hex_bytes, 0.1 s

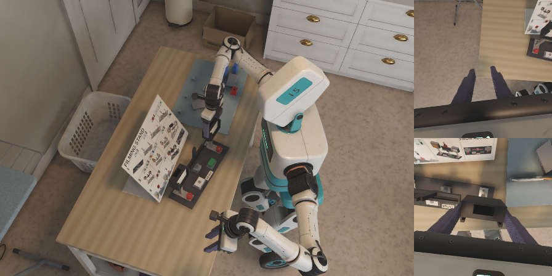R 48 1594 1139, 0 100 0, 48 0 88, 95. L 29 1399 500, -43 90 4, 11 1 99, 39. Base. Camera 1780, 1 83 56, 100 -2 0

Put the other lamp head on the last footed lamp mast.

80080081C800800800554800800800800800800B2F800800800
